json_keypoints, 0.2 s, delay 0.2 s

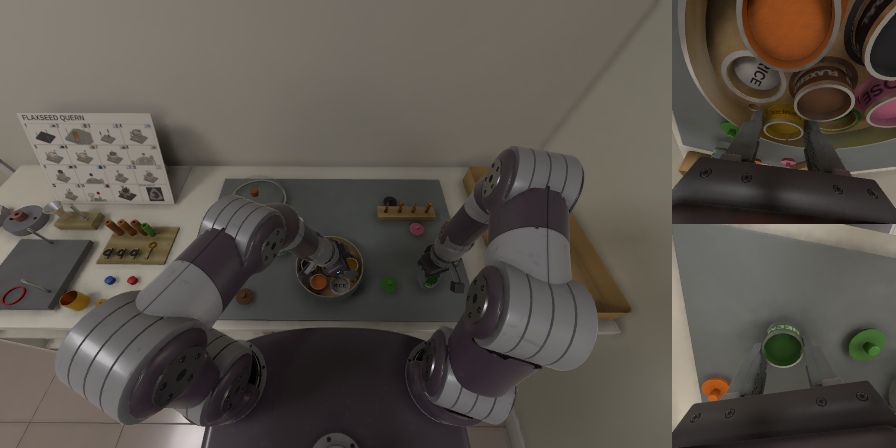R 341 -276 50, 0 0 -100, -33 95 0, 46. L 374 -39 54, 18 -47 -86, 93 37 0, 52. Base. Head 0 55. Camera 15 -1 787, 57 0 -82, 0 -100 0
{"right": {"points": [340.4, -275.8, 170.1, 351.6, -307.2, 50.1, 329.9, -244.4, 50.1]}, "left": {"points": [351.7, 17.2, 158.1, 407.3, -25.8, 54.3, 340.0, -52.3, 54.4]}, "base": [0.0, 0.0, 0.000], "head": [0.000, 0.959]}

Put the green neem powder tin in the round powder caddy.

{"right": {"points": [354.2, -236.9, 220.7, 358.6, -265.1, 100.7, 350.9, -209.0, 100.6]}, "left": {"points": [367.1, 48.4, 202.0, 420.3, 20.0, 92.1, 355.0, -11.3, 92.5]}, "base": [-0.1, 0.0, 0.000]}
